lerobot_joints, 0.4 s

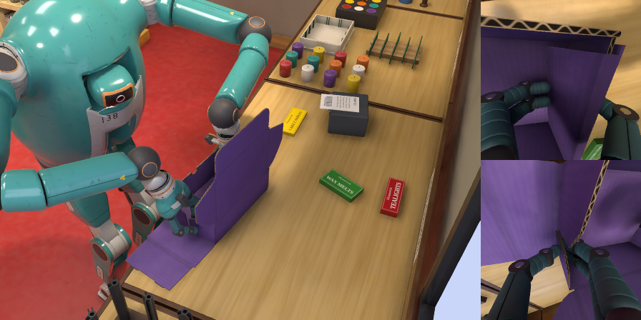R joints 80 63 -73 113 68 -60 -21, 500 -132 40, 30 25 -92, -9 97 24, 0, tips 0 -8 144, 12 6 147, -12 8 146. L joints 89 39 -78 97 74 -90 -13, 473 92 14, 8 18 -98, 0 98 18, 28, tips 0 23 128, 12 -22 129, -12 -21 130. Torso joints 458. Base. Camera 1012 -659 933, -43 59 -68, 82 58 -1
{"right_j1.pos": 80.1, "right_j2.pos": 63.1, "right_j3.pos": -73.3, "right_j4.pos": 112.8, "right_j5.pos": 68.4, "right_j6.pos": -59.7, "right_j7.pos": -20.8, "right_grip.pos": 0, "right_thumb_x.pos": 0.0, "right_thumb_y.pos": -7.7, "right_thumb_z.pos": 144.4, "right_index_x.pos": 11.5, "right_index_y.pos": 6.3, "right_index_z.pos": 146.8, "right_middle_x.pos": -11.5, "right_middle_y.pos": 8.4, "right_middle_z.pos": 146.1, "left_j1.pos": 88.7, "left_j2.pos": 39.4, "left_j3.pos": -78.2, "left_j4.pos": 96.5, "left_j5.pos": 73.9, "left_j6.pos": -90.2, "left_j7.pos": -13.4, "left_grip.pos": 22, "left_thumb_x.pos": 0.0, "left_thumb_y.pos": 23.1, "left_thumb_z.pos": 128.5, "left_index_x.pos": 11.5, "left_index_y.pos": -22.1, "left_index_z.pos": 129.4, "left_middle_x.pos": -11.5, "left_middle_y.pos": -21.5, "left_middle_z.pos": 129.6, "t1.pos": 457.6, "forward.pos": 0.0, "left.pos": 0.0, "turn_left.pos": 0.0}

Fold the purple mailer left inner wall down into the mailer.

{"right_j1.pos": 80.0, "right_j2.pos": 63.0, "right_j3.pos": -73.4, "right_j4.pos": 112.5, "right_j5.pos": 68.6, "right_j6.pos": -59.7, "right_j7.pos": -20.9, "right_grip.pos": 0, "right_thumb_x.pos": 0.0, "right_thumb_y.pos": -1.1, "right_thumb_z.pos": 141.6, "right_index_x.pos": 11.5, "right_index_y.pos": -2.5, "right_index_z.pos": 142.7, "right_middle_x.pos": -11.5, "right_middle_y.pos": -3.2, "right_middle_z.pos": 140.8, "left_j1.pos": 88.0, "left_j2.pos": 40.5, "left_j3.pos": -77.4, "left_j4.pos": 97.5, "left_j5.pos": 73.9, "left_j6.pos": -88.8, "left_j7.pos": -13.7, "left_grip.pos": 9, "left_thumb_x.pos": 0.0, "left_thumb_y.pos": 17.0, "left_thumb_z.pos": 126.6, "left_index_x.pos": 11.5, "left_index_y.pos": -16.8, "left_index_z.pos": 127.7, "left_middle_x.pos": -11.5, "left_middle_y.pos": -15.2, "left_middle_z.pos": 127.9, "t1.pos": 457.4, "forward.pos": 0.0, "left.pos": -0.1, "turn_left.pos": 0.0}
